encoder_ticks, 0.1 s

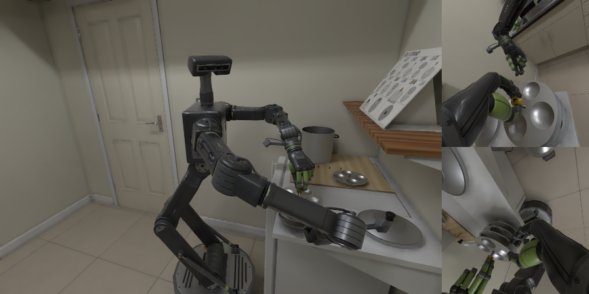R joints 80 71 -100 56 -34 95 -121, 417 -421 987, -13 99 -2, 5 -1 -100, 16, tips 15 31 124, 23 62 125, 6 63 125, -10 40 66, -21 39 60. L joints 90 -8 -94 81 74 -40 19, 400 -279 1012, 8 -17 -98, -21 96 -19, 14, tips 14 -32 124, 24 -58 125, 7 -63 125, -10 -43 56, -22 -42 51. Torso joints 451. Base. Camera 193 -1042 1450, -10 94 -34, 99 9 -4
2956,2860,913,2686,1657,3128,669,16,15,31,124,23,62,125,6,63,125,-10,40,66,-21,39,60,3069,1954,977,2969,2891,1594,2261,14,14,-32,124,24,-58,125,7,-63,125,-10,-43,56,-22,-42,51,451,0,0,2048

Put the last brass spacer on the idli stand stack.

2956,2860,912,2686,1657,3128,669,16,15,32,125,23,62,125,6,63,125,-10,40,66,-21,39,60,3023,1952,993,2963,2851,1580,2252,0,15,-42,121,23,-56,124,6,-57,123,-10,-43,56,-21,-41,52,451,0,0,2048
